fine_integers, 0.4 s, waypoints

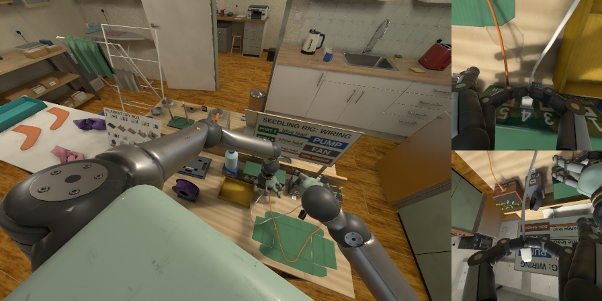R 506 -108 316, 69 -12 -71, 7 99 -10, 0, tips 0 -13 129, 23 87 141, 0 5 131, -23 87 140. L 541 52 52, 3 -8 -100, -23 97 -9, 0, tips 0 12 129, 23 -83 142, 0 -5 131, -23 -90 139. Base. Camera 117 39 837, 53 34 -77, 53 -85 0
50643,-10763,31633,305,23642,-1567,29,0,-1272,12900,2303,8661,14086,0,527,13103,-2303,8742,14013,54132,5249,5219,-3597,30949,-1314,0,0,1228,12898,2303,-8348,14242,0,-492,13128,-2303,-9049,13862,0,0,0

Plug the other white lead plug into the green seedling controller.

50732,-10740,31597,295,23635,-1595,0,0,-827,12689,2303,8653,14092,0,-77,12707,-2303,8710,14031,54157,5329,4882,-3613,30884,-1314,0,0,-72,12098,2303,-7962,14486,0,1508,11628,-2303,-8338,14258,14,3,1
